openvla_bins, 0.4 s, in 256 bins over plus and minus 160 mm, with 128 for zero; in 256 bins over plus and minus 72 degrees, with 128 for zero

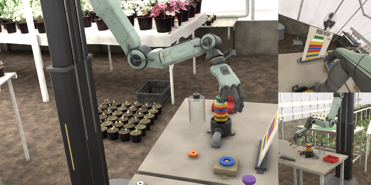R 371 45 1493, 9 92 38, 29 34 -89, 86, tips 16 5 148, 31 111 150, 8 110 150, -13 48 80. Base. Camera 815, -9 -92 -37

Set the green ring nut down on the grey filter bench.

131 129 125 128 128 128 197 129 125 128 128 128 128 128 128 128 128 128 128 128 128 128
